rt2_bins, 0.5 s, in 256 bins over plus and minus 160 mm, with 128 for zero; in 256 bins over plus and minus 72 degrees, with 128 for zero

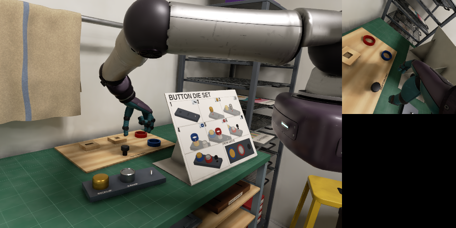R 555 -268 112, 0 1 -100, -58 -81 -1, 77, tips 15 1 124, 24 93 125, 6 92 125, -10 40 66, -21 39 60. Base. Camera 267 502 369, 21 -95 -22, -97 -23 7

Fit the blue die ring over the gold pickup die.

0 115 42 113 128 128 130 51 128 128 128 128 128 128 128 128 128 128 128 128 128 128 128 128 128 128
